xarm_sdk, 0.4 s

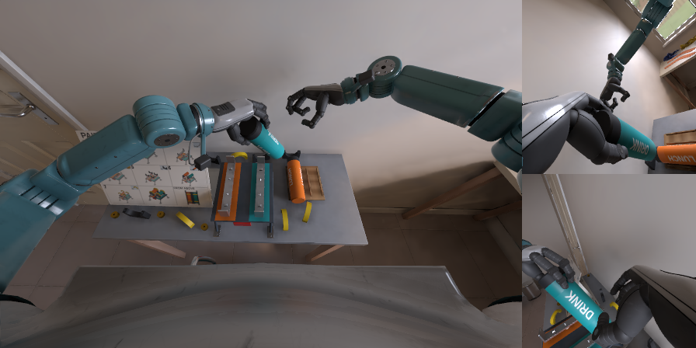R 507 -97 1111, -47 61 -63, 79 61 -1, 23, tips 16 20 107, 16 74 107, 6 44 74. L 446 14 1126, 30 -40 -86, -52 69 -50, 47, tips 16 -13 124, 24 -75 126, 4 -75 124. Base. Head 0 57. Camera 109 0 1447, 54 0 -84, 0 -100 0
right.set_servo_cartesian([506.7, -96.9, 1111.1, -179.4, -50.7, 127.0])
right.set_gripper_position(208)
right.move_thumb(16.1, 20.2, 106.6)
right.move_index(16.5, 73.6, 107.3)
right.move_middle(6.3, 43.7, 74.1)
left.set_servo_cartesian([445.9, 14.4, 1126.4, -149.7, 0.2, -143.2])
left.set_gripper_position(420)
left.move_thumb(16.0, -12.8, 124.5)
left.move_index(23.9, -74.9, 125.7)
left.move_middle(4.4, -75.4, 124.5)
base.move(0.0, 0.0, 0.0)
head.move(0.1, 57.3)

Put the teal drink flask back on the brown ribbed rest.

right.set_servo_cartesian([508.5, -96.4, 1115.6, -179.6, -52.7, 125.2])
right.set_gripper_position(209)
right.move_thumb(16.1, 20.1, 106.7)
right.move_index(16.4, 73.6, 107.3)
right.move_middle(6.3, 43.7, 74.2)
left.set_servo_cartesian([451.1, -16.8, 1120.3, -145.2, 0.1, -145.3])
left.set_gripper_position(287)
left.move_thumb(18.8, -50.8, 114.5)
left.move_index(22.1, -56.1, 121.1)
left.move_middle(5.1, -57.1, 118.0)
base.move(-0.1, 0.0, 0.0)
